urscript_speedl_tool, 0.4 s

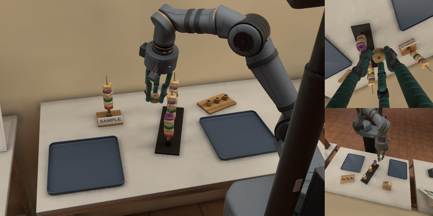R -9 707 1054, -11 98 18, -88 -1 -47, 35. Base. Camera 939, 1 58 81, 100 -2 0

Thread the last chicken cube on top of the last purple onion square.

speedl(in_tool([0.016, -0.114, -0.030, 0.03, -0.02, 0.13]), a=5)
rq_move(197)
set_base([0.000, 0.000, 0.000])
